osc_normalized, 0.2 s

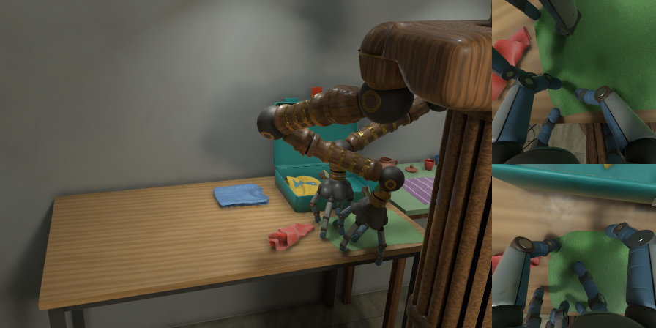R 531 102 19, 1 1 -100, -67 -74 -1, 45, tips 0 -53 181, 90 0 179, 0 12 179, -116 0 176. L 384 95 21, 30 21 -93, 51 -86 -3, 53, tips 0 15 179, 45 0 179, 1 -58 183, -113 0 177. Base. Camera -897 903 872, 89 -28 -37, -29 -96 3

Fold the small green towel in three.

[0.003, 0.003, 0.002, 0.000, 0.000, 0.000, 0.65, 0.000, 0.051, 0.000, 0.000, 0.000, 0.000, 0.000, 0.000, 0.000, 0.000, 0.000, 0.000, 0.000, 0.000, 0.000, 0.000, 0.000, 0.000, 0.60, 0.000, 0.000, 0.000, 0.000, 0.000, 0.000, 0.000, 0.000, 0.000, 0.000, 0.000, 0.000, 0.000, 0.000, 0.000]
